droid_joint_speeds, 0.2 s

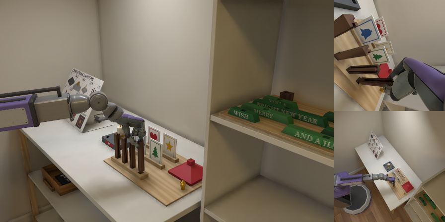R joints 12 95 93 -8 -47 -37, 744 -179 952, 15 -53 -83, 96 28 0, 0, tips 15 36 122, 16 62 122, 7 32 72, -8 28 65, -17 31 57. Torso joints 578. Base. Camera 371 -1199 1494, 41 84 -35, 90 -43 1

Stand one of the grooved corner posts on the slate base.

[0.00, 0.20, 0.011, 0.05, -0.19, -0.07, 1.00, 0.000, 0.000, 0.000, 0.000, 0.000, 0.000, 0.000, 0.004, -0.007, -0.002, 0.003, -0.005, 0.000, 0.000, 0.000, 0.000, 0.000, 0.000, 0.00]
